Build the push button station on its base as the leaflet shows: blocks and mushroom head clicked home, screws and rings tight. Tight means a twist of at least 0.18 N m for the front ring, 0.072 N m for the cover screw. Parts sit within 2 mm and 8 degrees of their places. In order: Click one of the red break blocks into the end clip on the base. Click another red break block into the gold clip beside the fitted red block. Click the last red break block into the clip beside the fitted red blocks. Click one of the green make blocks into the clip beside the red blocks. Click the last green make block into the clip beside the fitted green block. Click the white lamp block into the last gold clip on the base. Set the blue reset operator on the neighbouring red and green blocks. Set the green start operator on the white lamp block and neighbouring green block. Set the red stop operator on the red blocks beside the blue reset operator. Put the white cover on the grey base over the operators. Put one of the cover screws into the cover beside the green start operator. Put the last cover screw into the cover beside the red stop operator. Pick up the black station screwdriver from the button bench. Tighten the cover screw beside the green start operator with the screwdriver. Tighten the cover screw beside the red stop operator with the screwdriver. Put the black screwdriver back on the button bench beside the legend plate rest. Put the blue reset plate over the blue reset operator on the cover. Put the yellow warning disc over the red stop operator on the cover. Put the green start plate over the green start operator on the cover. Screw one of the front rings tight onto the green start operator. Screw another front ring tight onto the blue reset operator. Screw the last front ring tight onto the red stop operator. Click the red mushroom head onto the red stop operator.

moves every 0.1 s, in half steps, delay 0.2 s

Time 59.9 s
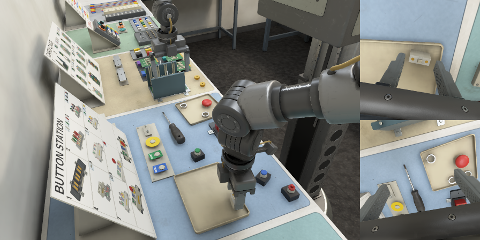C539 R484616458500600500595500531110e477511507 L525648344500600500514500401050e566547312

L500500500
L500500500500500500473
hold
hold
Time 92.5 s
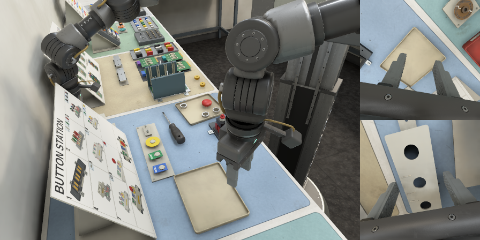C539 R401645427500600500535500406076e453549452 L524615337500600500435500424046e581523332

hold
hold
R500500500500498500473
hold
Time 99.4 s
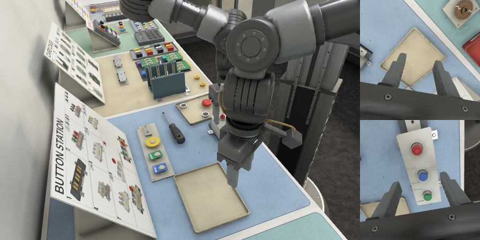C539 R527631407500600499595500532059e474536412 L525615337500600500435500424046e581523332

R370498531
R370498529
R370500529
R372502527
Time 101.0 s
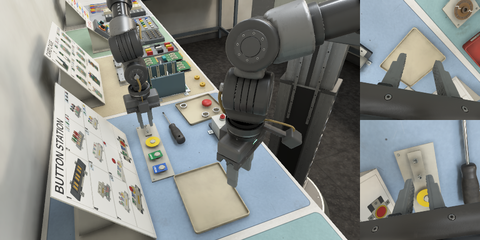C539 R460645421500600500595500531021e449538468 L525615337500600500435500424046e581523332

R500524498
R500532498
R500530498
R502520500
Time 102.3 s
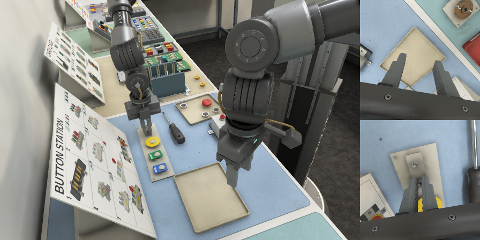C539 R459652420500600500595500531008e449542466 L524615337500600500435500424046e581523332

hold
R500482500
R502460500
R506432498
R518416493
R548418475
R584436460
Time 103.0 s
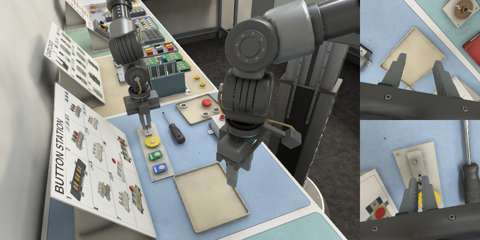C539 R460647420500600499595500531008e449538468 L524615337500600500435500424046e581523332

R607462449
R612480444
R616494444e530502386
R618498444e540504379
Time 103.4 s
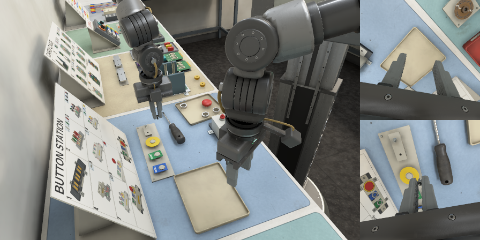C539 R474631413499600499595501531008e450531460 L524615337500600500435500424046e581523332

R616500444e548506380
R616500444
R616500444
R616502444
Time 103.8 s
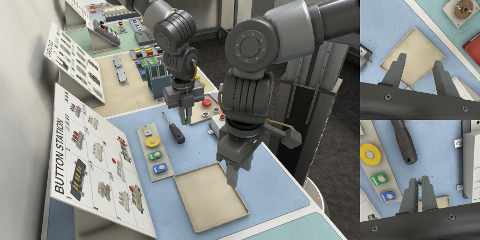C539 R498630402499600500595501531008e458532436 L524616337500600500435500424046e581523332

R614508444
R613516446
R595532457e581530424
R570542467
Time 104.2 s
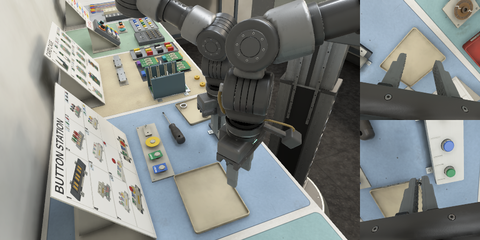C539 R522631391500600500595500531008e473535414 L524615337500600500435500424046e581523332

R537540481
R512530493
R500524500
R498522502
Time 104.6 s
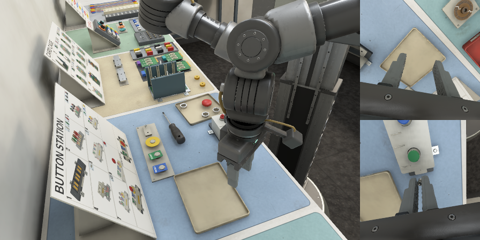C539 R537637384500600500595500531008e487542402 L525615337500600500435500424046e581523332

R500520502
R500520500
R500520500
R500522500
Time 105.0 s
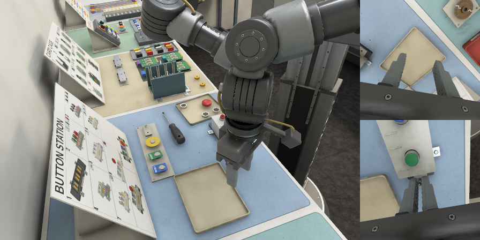C539 R537643384500600500595500531008e487546402 L524615337500600500435500424046e581523332

R500520500
R500516500
R500510500
hold
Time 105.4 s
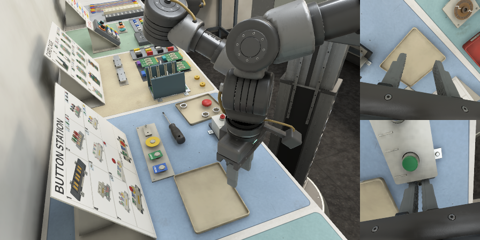C539 R537647384500600500595500531008e488549403 L524615337500600500435500424046e581523332

hold
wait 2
R500502500
R500504500
R500508500
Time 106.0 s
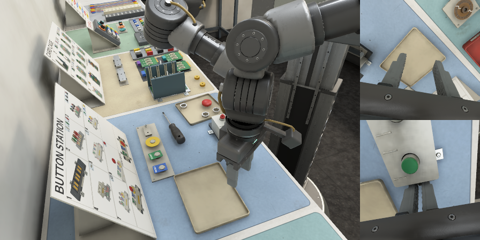C539 R537649384500600500595500531008e488550403 L524615337500600500435500424046e581523332

R500510500
R500512500
R500512500
R500510500
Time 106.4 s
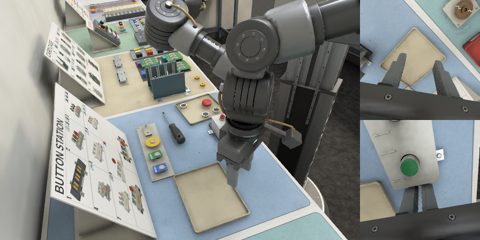C539 R537650384500600500595500531008e488551403 L525615337500600500435500424046e581523332

hold
R500500500
hold
hold
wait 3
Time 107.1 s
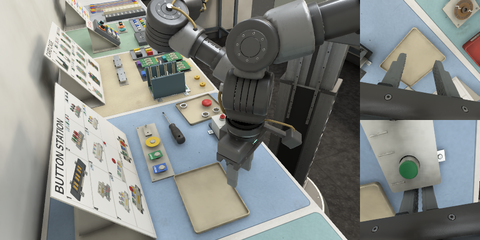C539 R537652384500600500595500531008e488552403 L525615337500600500435500424046e581523332

R500500500500500500514
hold
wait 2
R500498500
R500482500
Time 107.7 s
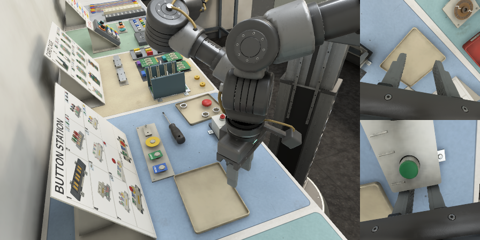C539 R537652384500600500595500531022e488553403 L524615337500600500435500424046e581523332

R500460500
R498424500
R492392499
R470378496502500500500
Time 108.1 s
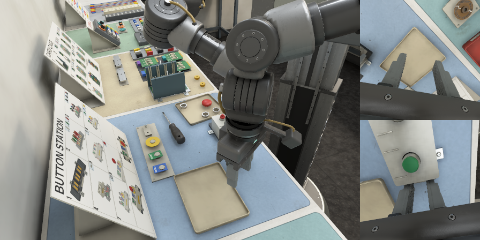C539 R537646384500600500595500531022e488550403 L524615337500600500435500424046e581523332

R446384496e464378527
R417406494e453386545
R393430491
R379462490
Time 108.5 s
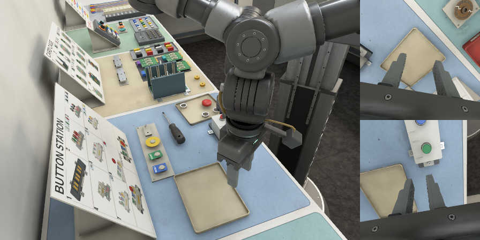C539 R532626383500600500595500531022e482530405 L525615337500600500435500424046e581523332

R375482490
R399496493
R431498495
R468500498
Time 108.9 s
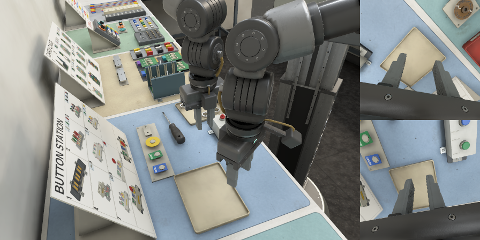C539 R506616380500600500595499531022e470519419 L524615337500600500435500424046e581523332

hold
hold
hold
hold
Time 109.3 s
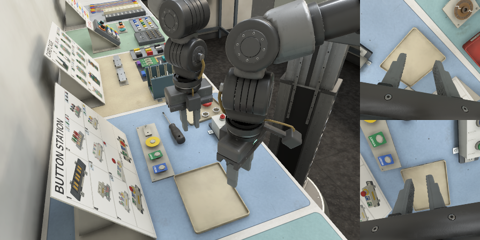C539 R499616380500600500595500531022e466519423 L525615337500600500435500424046e581523332

B500500497
B500500488
B500500473
B500500457
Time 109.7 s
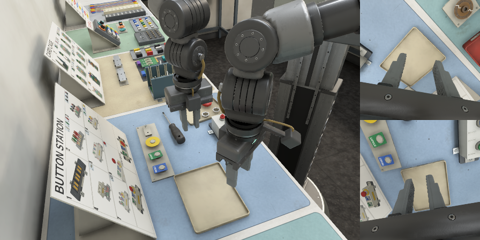C539 R499616381500600500595500531022e466519423 L524615337500600500434500425046e581523332

R496500504 L494500506 B500500445
B500500435
R498500504 B500500428
R500498502 B500500425
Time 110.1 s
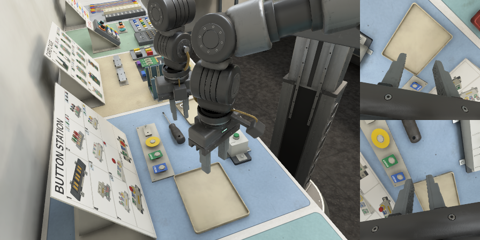C539 R490616395500600500598500518022e464519439 L509616349500600500425500434046e568523336

L502498500 B500500425
B500500429
B500500436
B500500446
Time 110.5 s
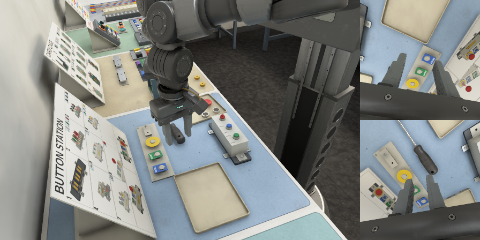C539 R480615422500600500600500496022e464519470 L489615372500600500412500452046e543523347

R502500498 B500500459
B500500473
L504500494 B500500488
R502500494
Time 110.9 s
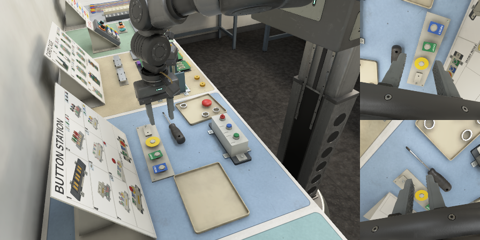C539 R477616441500600500598500482022e469519493 L478615391500600500406500465046e527523359

hold
hold
hold
hold
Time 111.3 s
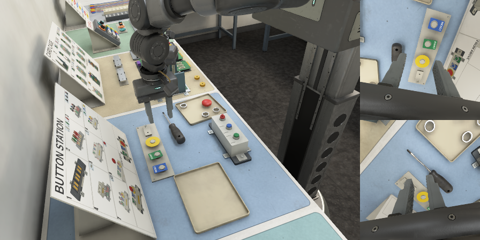C539 R477616441500600500598500481022e470519495 L478615391500600500406500466046e525523360

R485514493500490500500 L509492489
R468530478500476500500 L524486472
R445556462500460500500 L544484443
R428580449500448500500 L565490419500502500500
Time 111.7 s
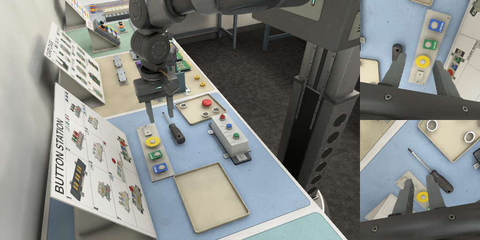C539 R475617441500600500599500485022e470520495 L479614390500600500406500466046e525523359

R424598447498444500500 L576494403
R433602454498450502500 L579496400e563484392
R454586471498466502500 L582498402e569486397
R477562486498482502500 L584498404500502498500e574490405
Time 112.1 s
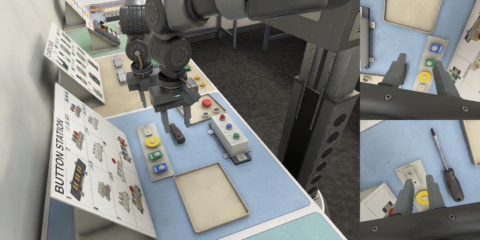C539 R462634431501600500598499520022e471530483 L492613374499600500406499467046e534520341

R494532496 L584500404e580494408
L582500404e584498414
R500500500 L580504404500502500500e589496422
L574510411
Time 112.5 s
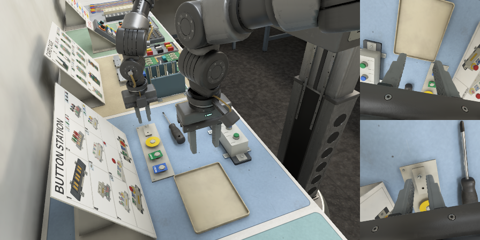C539 R457645428500600500595500532022e473540476 L509612354500600500405500468046e549517321

L556512434
L533514460
L515510483
L504504496
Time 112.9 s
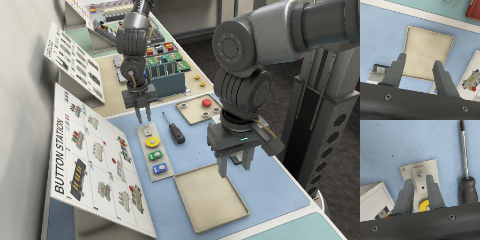C539 R457645428500600500595500532022e473540476 L522614339499600500405499468046e566518307

hold
R500500500
hold
R500506500
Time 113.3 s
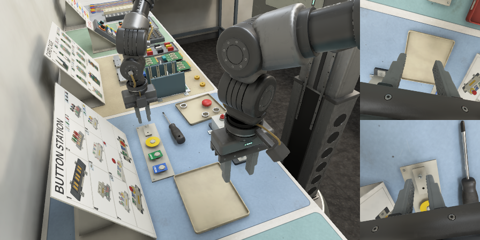C539 R457645428500600500595500531022e473540476 L524615337500600500405500469046e568519305

R500518500
R500530500
R500532500
R500524500
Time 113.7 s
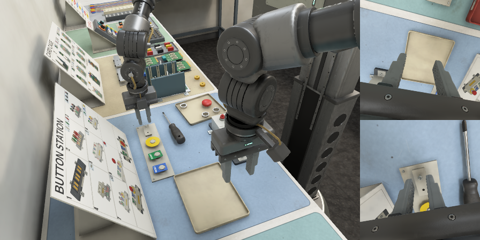C539 R457648428500600500595500531022e474541475 L524615337500600500405500469046e568519305

R500512500
hold
hold
R500498502502500500478
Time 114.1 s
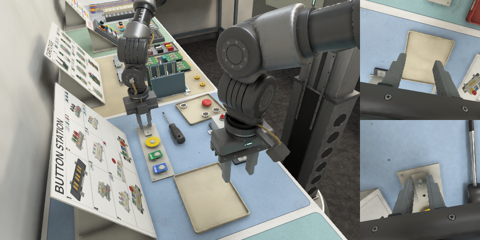C539 R457652428500600500595500532022e474545474 L524615337500600500405500469046e568519305

hold
R500500500500500500500
hold
R502500500
hold
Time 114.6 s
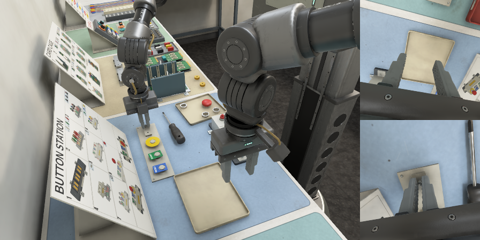C539 R457652428500600500595500532008e475545474 L524615337500600500405500469046e568519305

R500500500
hold
hold
hold
R500482500
